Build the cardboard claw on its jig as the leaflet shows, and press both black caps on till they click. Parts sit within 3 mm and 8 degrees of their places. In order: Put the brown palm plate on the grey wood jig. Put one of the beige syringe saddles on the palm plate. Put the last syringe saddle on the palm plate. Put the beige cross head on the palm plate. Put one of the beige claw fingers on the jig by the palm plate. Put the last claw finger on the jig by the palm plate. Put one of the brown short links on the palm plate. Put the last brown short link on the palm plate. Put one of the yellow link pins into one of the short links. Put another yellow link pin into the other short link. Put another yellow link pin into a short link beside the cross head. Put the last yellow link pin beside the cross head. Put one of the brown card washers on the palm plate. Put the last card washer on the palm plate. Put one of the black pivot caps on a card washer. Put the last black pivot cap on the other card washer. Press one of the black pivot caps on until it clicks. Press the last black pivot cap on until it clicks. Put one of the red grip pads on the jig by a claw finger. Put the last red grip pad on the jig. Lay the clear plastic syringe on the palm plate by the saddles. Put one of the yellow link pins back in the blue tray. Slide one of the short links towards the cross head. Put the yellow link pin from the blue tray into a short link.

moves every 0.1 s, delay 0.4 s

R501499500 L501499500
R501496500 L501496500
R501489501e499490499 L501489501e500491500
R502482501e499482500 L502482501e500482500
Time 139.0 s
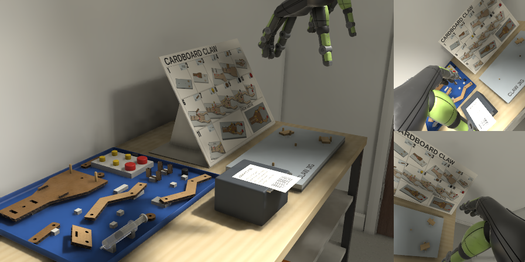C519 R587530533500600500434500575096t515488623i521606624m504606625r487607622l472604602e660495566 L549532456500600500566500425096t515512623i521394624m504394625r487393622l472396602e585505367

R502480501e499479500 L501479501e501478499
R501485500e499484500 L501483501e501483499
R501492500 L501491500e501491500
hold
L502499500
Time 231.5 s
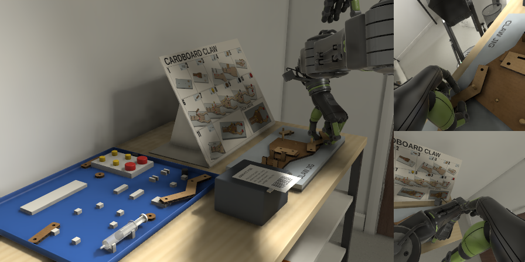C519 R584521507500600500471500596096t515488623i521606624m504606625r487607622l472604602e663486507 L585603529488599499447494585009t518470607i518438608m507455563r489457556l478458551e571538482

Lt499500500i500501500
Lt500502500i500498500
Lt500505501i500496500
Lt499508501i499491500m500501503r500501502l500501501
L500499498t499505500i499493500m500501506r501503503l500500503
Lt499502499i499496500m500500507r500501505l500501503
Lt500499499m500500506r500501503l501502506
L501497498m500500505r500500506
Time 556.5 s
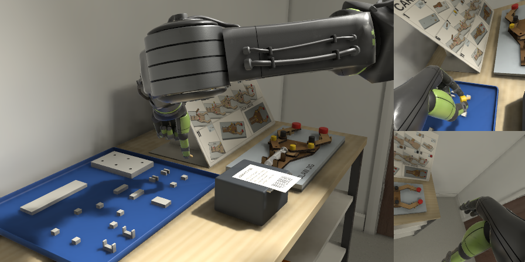C519 R634521512500600500471500596096t515488623i521606624m504606625r487607622l472604602e715492501 L495588477517598503509502400003t516466624i516440625m507456568r490458560l479460555e498522379

L519499514501509509500
L519499513501509509500
L519499512501508509500
L519499512502508509500
L519498512502509509500
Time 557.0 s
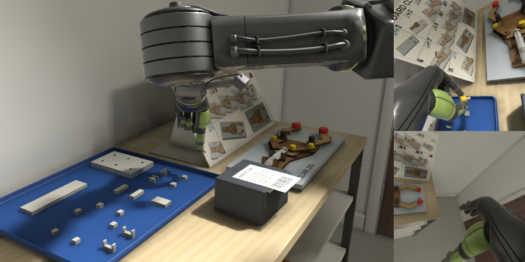C519 R634521512500600500471500596096t515488623i521606624m504606625r487607622l472604602e715492501 L503588486499600502493502400003t516466624i516440625m507456568r490458560l479460555e495519387

L519498511502509509500
L520499510503508509500
L520499510503508509500
L520499510503509509500
L520500510504509509500
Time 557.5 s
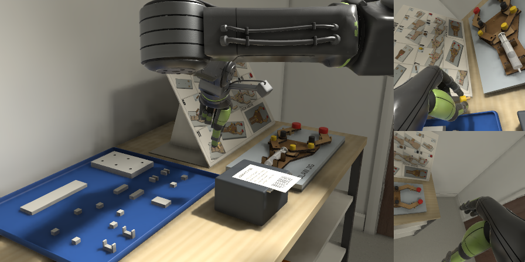C519 R634521512500600500471500596096t515488623i521606624m504606625r487607622l472604602e715492501 L512588493482598506476502403003t516466624i516440625m507456568r490458560l479460555e494517397

L520500509504509509500
L520499508504508508500
L520499508504508508500
L520500508504509508500
L520500507505509508500
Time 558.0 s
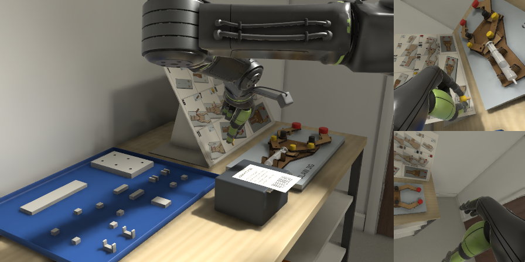C519 R634521512500600500471500596096t515488623i521606624m504606625r487607622l472604602e715491501 L522588499467593517460502408003t516466624i516440625m507456568r490458560l479460555e493517407

L519499507505508508500
L520500508505508508500
L520500508506509508500
L519501507506509507500
L519501507506508507500e504505517
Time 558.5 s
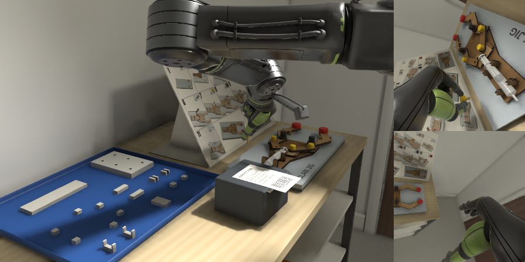C519 R634521512500600500471500596096t515488623i521606624m504606625r487607622l472604602e715491501 L532588505457585530445502416003t516466624i516440625m507456568r490458560l479460555e494518416

L523501509506508507500e505506521
L525502511506508506500e507507524
L524506511504505504500
L520508509502502502500
L512509505
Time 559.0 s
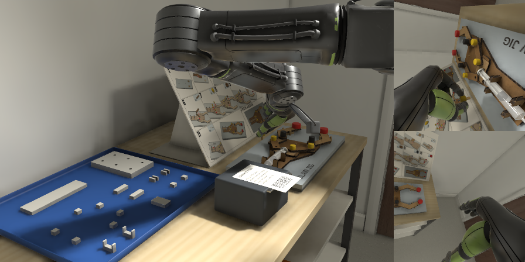C519 R634521512500600500471500596096t515488623i521606624m504606625r487607622l472604602e715491501 L543588510451574546432501426003t516466624i516440625m507456568r490458560l479460555e496521425

L504509501
L500505499
hold
hold
hold
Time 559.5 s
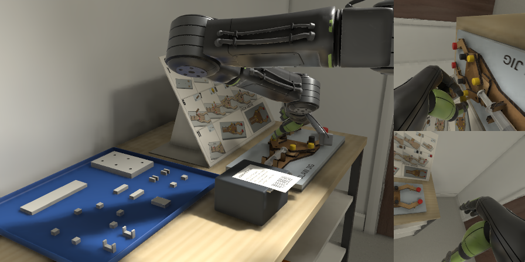C519 R635521512500600500471500596096t515488623i521606624m504606625r487607622l472604602e715492501 L553592515450569553428501431003t516466624i516440625m507456568r490458560l479460555e500526436

L500500498500500502500
L500502498500500503500
L501503498
L501502499
L500502499
L500502499
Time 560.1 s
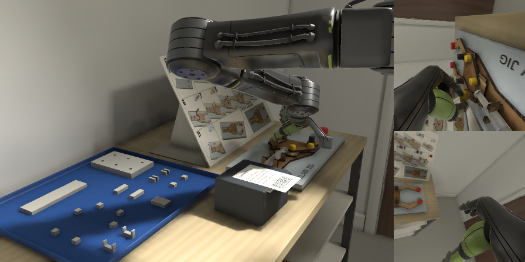C519 R634521512500600500471500596096t515488623i521606624m504606625r487607622l472604602e715492501 L552593515450568553428501431003t516466624i516440625m507456568r490458560l479460555e501527437

L500501499
L501501499
hold
hold
hold
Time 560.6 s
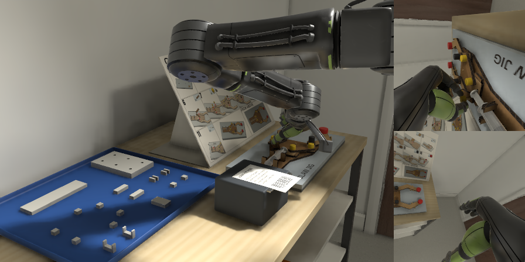C519 R634521512500600500471500596096t515488623i521606624m504606625r487607622l472604602e715492501 L552595515449568553428499431003t516466624i516440625m507456568r490458560l479460555e501529437

L501499500
L502499500
L503499500
L503499499
L503499499
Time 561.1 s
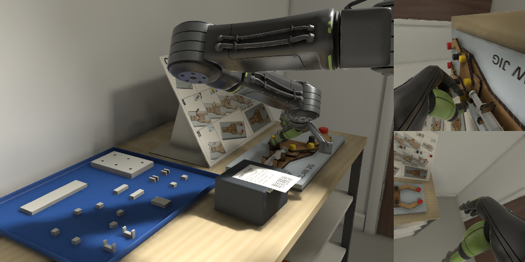C519 R634521512500600500471500596096t515488623i521606624m504606625r487607622l472604602e715492501 L553596515449567553428499431003t516466624i516440625m507456568r490458560l479460555e501529437

L503499499
L503499499
L503499500
L503499500
hold
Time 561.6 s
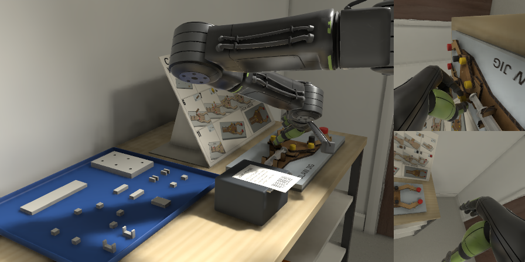C519 R634521512500600500471500596096t515488623i521606624m504606625r487607622l472604602e715492501 L554596515449567553428499431003t516466624i516440625m507456568r490458560l479460555e502529438

hold
hold
hold
hold
L500500498
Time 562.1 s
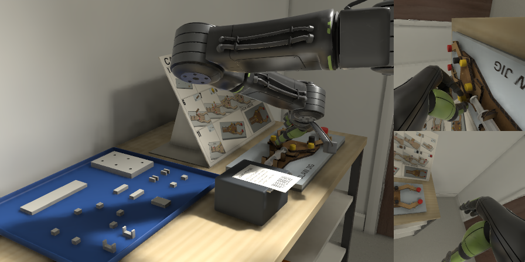C519 R634521512500600500471500596096t515488623i521606624m504606625r487607622l472604602e715492501 L555596515449567553428499431003t516466624i516440625m507456568r490458560l479460555e502530439

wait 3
L501499499
L502499499
L502500499501500499500
hold
L500500499
L500500499
L500501499
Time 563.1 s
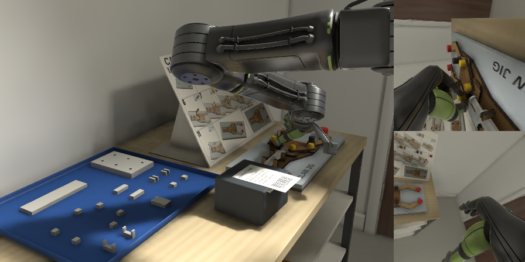C519 R634521512500600500471500596096t515488623i521606624m504606625r487607622l472604602e715492501 L555596515449567553428499431003t516466624i516440625m507456568r490458560l479460555e502530439

hold
hold
Lt499498500
Lt499499500i500501500
hold
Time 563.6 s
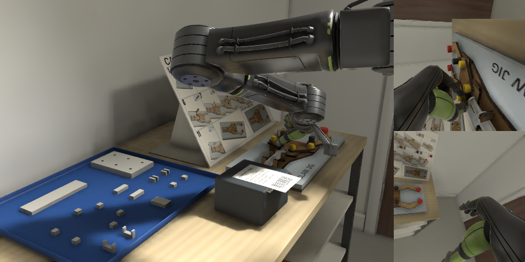C519 R634521512500600500471500596096t515488623i521606624m504606625r487607622l472604602e715492501 L555597515449567554428501431002t516466624i516440625m507456568r490458560l479460555e502531439

Li500502500
Lt500499500
hold
Lm500500501r499500500
Lt500502500i500497500m500500502r499500502l500500502
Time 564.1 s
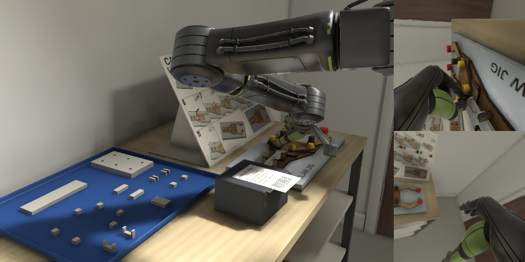C519 R634521512500600500471500596096t515488623i521606624m504606625r487607622l472604602e715492501 L555597515449568554428501431000t515462624i516443624m507456567r490458560l479460555e502531439

Lt500508501i499492501m500501504l500500503
Lt500510501i499490501m500502504r500500502l500500503
Li499492501m500501503r500500502
Lm500500502r500500502l500500502
Lr500500502
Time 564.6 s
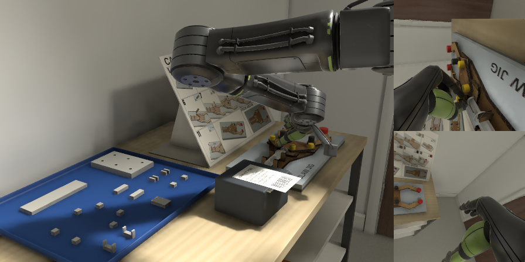C519 R634521512500600500471500596096t515488623i521606624m504606625r487607622l472604602e715492501 L555597515449568554428501431000t515463624i516443624m507456569r490458561l479460556e502531439

Lm500499501
Lr500501501l501501501
Lm500499501r500501501
hold
L501498499r500501501
L501497498
L502495497
L503492497
L504486496
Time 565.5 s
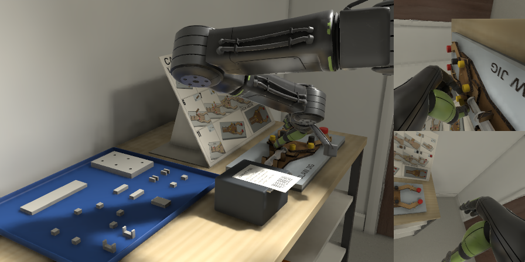C519 R634521512500600500471500596096t515488623i521606624m504606625r487607622l472604602e715492501 L555597515449567554428501431012t515473625i515434626m507457574r490459565l479461560e502531439

L503484496498500499500
L499488500493500495500e497482499
L496492504489500490500e497478498
L496494505488500488500e497479497
L497495503487500488500e498479499
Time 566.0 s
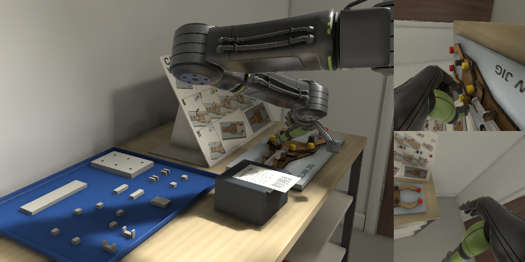C519 R634521512500600500471500596096t515488623i521606624m504606625r487607622l472604602e715492501 L556594514449567554428501431012t515473625i515434626m507457574r490460566l479461560e502530439

L497496503487500488500
L497496503487500487500
L497496503487500487500
L496496503487499488500e505481507
L496496504487499488500e504489506
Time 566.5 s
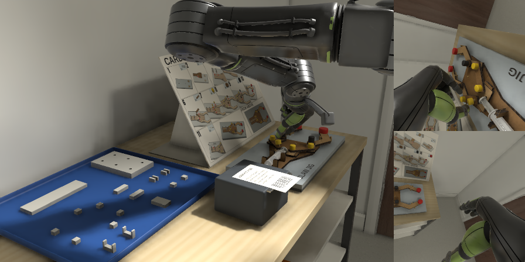C519 R634521512500600500471500596096t515488623i521606624m504606625r487607622l472604602e715492501 L556590515462584539428499431012t515473625i515434626m507457574r490460566l479461560e500519438

L495497504487499488500e503500506
L495496505488499489500e501510504
L496496504490500490500e500514503
L498497501494500494500e500507501
L500498500498500498500
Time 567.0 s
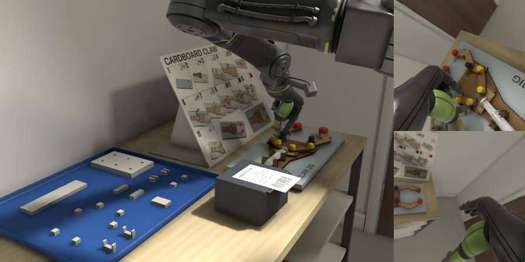C519 R634521512500600500471500596096t515488623i521606624m504606625r487607622l472604602e715492501 L554589516484597516428499431012t515473625i515434626m507457574r490460566l479461560e502509440

hold
hold
Li500499500
Lt499506501i500492502m499500507
Lt499519502i501480502m498496524
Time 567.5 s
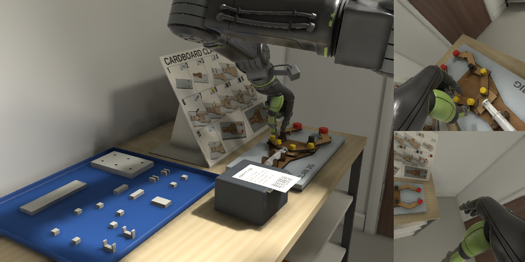C519 R634521512500600500471500596096t515488623i521606624m504606625r487607622l472604602e715492501 L553588517498600501428499431012t515473625i515434626m507457574r490460566l479461560e502513441

Lt500531500i504471500m497466545
Lt500532497i508471497m501442542
Lt501522496i506482497m501445523
Li504491497m501468504
Lm501488499
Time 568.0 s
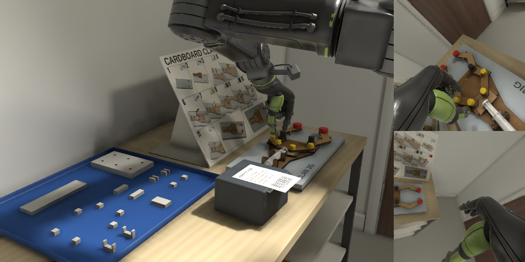C519 R634521512500600500471500596096t515488623i521606624m504606625r487607622l472604602e715492501 L553588517498600501428499431024t515479626i515424628m505457584r490460566l479461560e502513441

hold
hold
L499501500498502498500t500485502i501507500m500511501
L497503501496503494500t500483502i501509500m500513501
L497503500495504492500t499485501i500509500m500512500
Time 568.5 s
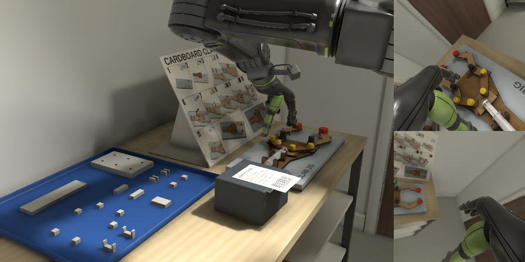C519 R634521512500600500471500596096t515488623i521606624m504606625r487607622l472604602e715492501 L553588517498600501428499431096t515512623i523397625m506395625r490460566l479461560e502513441

L497501500495505491500t499489499i500509499m500511499
L499500501494505491500t500489500i500510500m500511500
L499500501493505491500t500487500i500510500m500512500
L498501501494505492500t500488500i500512500m500512500
L498503500495504493500t500490500i500511500m500512500
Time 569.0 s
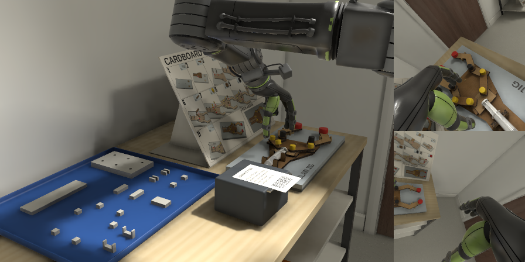C519 R634521512500600500471500596096t515488623i521606624m504606625r487607622l472604602e715492501 L553589518505600496425501434075t515496625i524407626m506406626r490460566l479461560e502517441

L499502500t500491500i500512500m500512500
Lt500500499i500502500m500501500
L500498499500500500500t501494499i500504499m500503499r500500498l500500498
Lt500501500m500501500r500499500l500500499
Lt500496499i500505499m500505499r500500499
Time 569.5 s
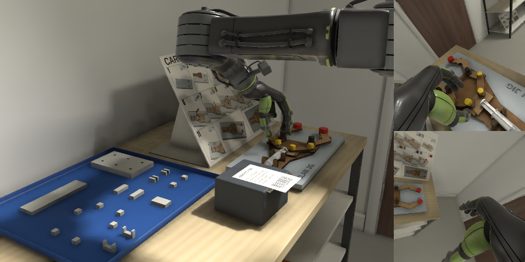C519 R634521512500600500471500596096t515488623i521606624m504606625r487607622l472604602e715492501 L552590518521596483419507441040t515479624i524424626m506424625r490460566l479461560e504525445

Lt500493499i499505500m500505499r500500497l500499498
Lt500499500i500499500m499500500r500500501l500500501
L501500499t500497500i499500500m500501500r500500501l501500500
L503504498500500501500t500502501i500500501m500499501r500500502l501500502
L504508497500500502500t500497500i500503500m500502500r500500499l500500499
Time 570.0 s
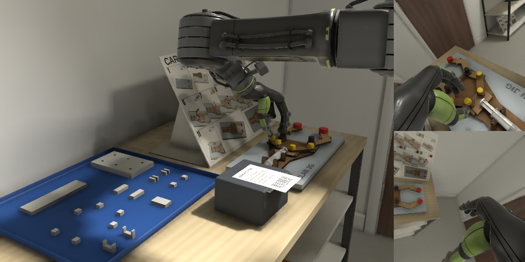C519 R634521512500600500471500596096t515488623i521606624m504606625r487607622l472604602e715492501 L552590518522596482419507441028t515474624i524432625m506431625r490460565l479461559e504525445

L504509496t500502501i501501501m500501501r500500501l500500501
L503508497i501500500
L502505498i500499500e501500501
L501503499
L501501499
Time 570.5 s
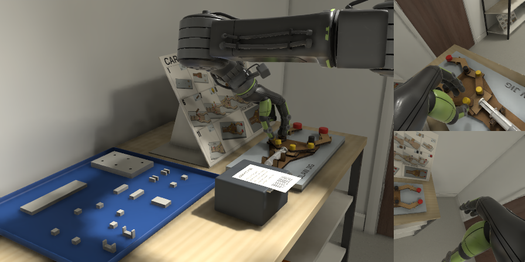C519 R634521512500600500471500596096t515488623i521606624m504606625r487607622l472604602e715492501 L552592517520596482419506441022t515471624i523434625m506433625r490460565l479461559e505526445

hold
hold
hold
L500498499t500494500i500505500m500506500
hold
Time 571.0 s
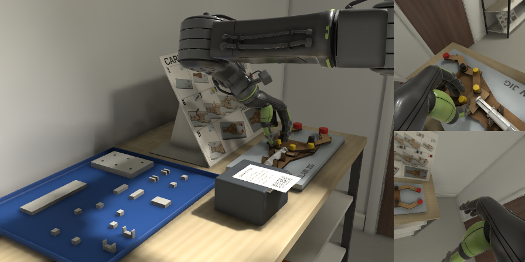C519 R634521512500600500471500596096t515488623i521606624m504606625r487607622l472604602e715492501 L553596517520596482419506441023t515472625i523434625m506434626r490460566l479461560e505527446

L501498499t500494500i500505500m500506500
Lt500495500i500505500m500506500
Lt500495500i500505500m500506500
Lt500499500i500505500m500501499
Lt500498499i500502500m500503499
Lt500493498i500502499m500504498r500500499l500500499
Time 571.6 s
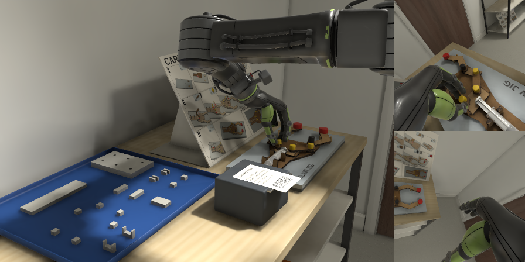C519 R634521512500600500471500596096t515488623i521606624m504606625r487607622l472604602e715492501 L553595517520596482419506441012t515466625i523439625m506440626r490460566l479461560e505526445

Lt501489497i499503499m500505498r500500497l500500497
L501498499502500502500l501500497
L502498498504500504500m500505498r500500497
L503497497506500506500i499505498r500500497l501499498
L504497497508501507500l500500498
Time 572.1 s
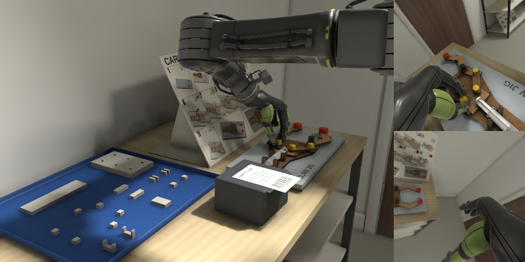C519 R634521512500600500471500596096t515488623i521606624m504606625r487607622l472604602e715492501 L553595517520596482419506441008t515465625i524442626m506443626r490460566l479461559e505526445

L503497496508501508500t500491497r500500497l500500498
L503498496508500508500r500500497l500500498
L504498496507500507500l501499498
L504498497506501506500t500490497r500499498l500499498
L503498497504501504500r500499498l500499498
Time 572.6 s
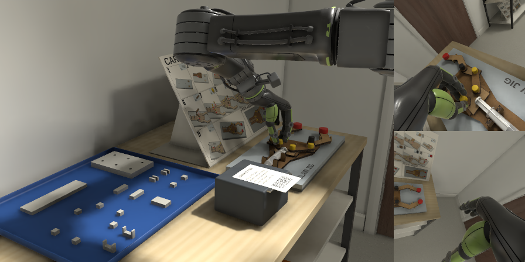C519 R634521512500600500471500596096t515488623i521606624m504606625r487607622l472604602e715492501 L554595516510599492418504442006t516464625i524442626m507443626r490460561l479460555e503524443

L502499498502500502500
Lr500499499l500499499
Li499505498l500499499
hold
Lt501489497m499505498r499499499
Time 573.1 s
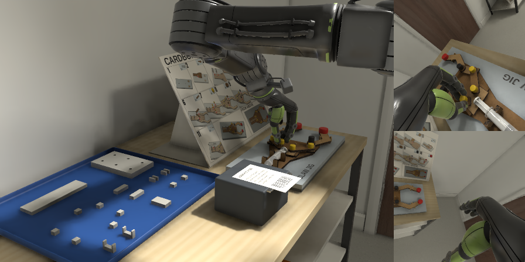C519 R634521512500600500471500596096t515488623i521606624m504606625r487607622l472604602e715492501 L555595515499600503418501443006t515464625i524442626m507443626r490459558l479459552e502519441

hold
L500500499500500499500r499499499
L500501499i499506498
L499501499500500499500e500500500
L500501499500500499500
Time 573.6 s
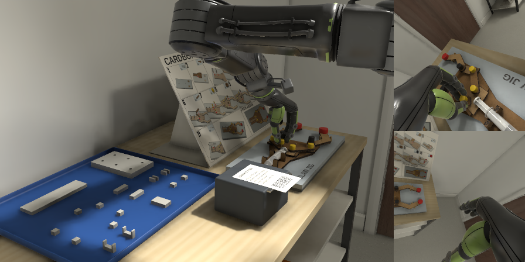C519 R634521512500600500471500596096t515488623i521606624m504606625r487607622l472604602e715492501 L555595515499600503418501443006t515464625i524442625m506444626r490458556l478458551e502519441

hold
L501501499
L500500499
L500500499
L500500499
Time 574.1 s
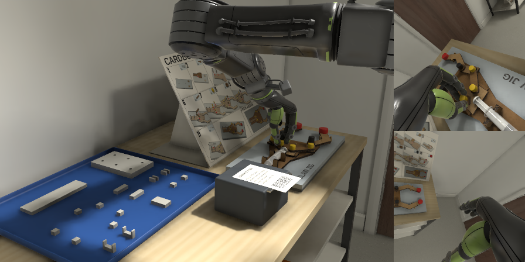C519 R634521512500600500471500596096t515488623i521606624m504606625r487607622l472604602e715491501 L555596515501600503418502443006t516464625i524442625m506444626r489457556l478458551e502519441

hold
hold
hold
L501500499
hold
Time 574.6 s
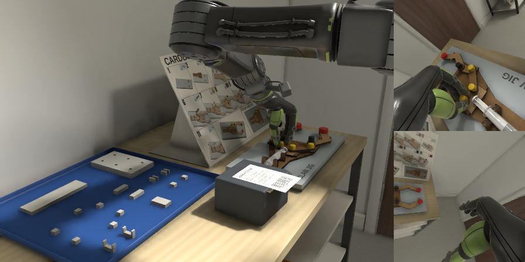C519 R634521512500600500471500596096t515488623i521606624m504606625r487607622l472604602e715491501 L554596515501600503418502443006t516464625i524442625m506444626r489457556l478458551e502520441

hold
L500500499
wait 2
Lt500492498i499505499m500503499
Lt500497499i500502499m500501499
Lt500501500i500499500m500499500
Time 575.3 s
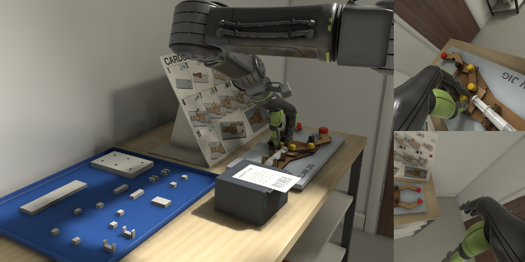C519 R634521512500600500471500596096t515488623i521606624m504606625r487607622l472604602e715491501 L554597515501600503418502443006t516464625i524442625m506444626r489457556l478458551e502520441

Lt500503500i500496500m500497500
Lt500505500i500495500m500495500
Lt500509500i499491500m500489500r500500503l500502504
Lt500506500i499495500m500492500r500501504l500501503
Lm500496500r501502507l501502506
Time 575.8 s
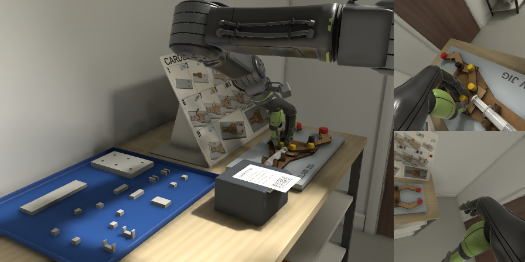C519 R634521512500600500471500596096t515488623i521606624m504606625r487607622l472604602e715491501 L554597515501600503418502443008t515465625i525441625m506443626r489457556l478458551e502520441

Lr500501504l501500503
L501499500r500499503l500500503
Lr500500502l500500502
Lr500500502
hold
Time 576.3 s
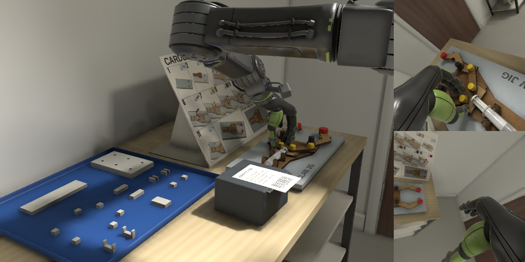C519 R634521512500600500471500596096t515488623i521606624m504606625r487607622l472604602e715491501 L554597515501600503418502443024t515473625i524433625m506433626r490459562l478460556e502520441

Lr500501501l501500501
L501498499r500501501
L501496499
L500493499r500500501
L500487499
L500479499
L501469498l500501500
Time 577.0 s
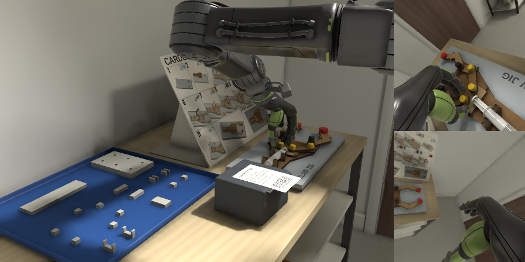C519 R634521512500600500471500596096t515488623i521606624m504606625r487607622l472604602e715491501 L555597515501600503418502443025t515473625i524433625m506433626r490460565l479460559e502520441

L502463494e497482492
L503465484e495480485
L505471475
L505480473
L504487478
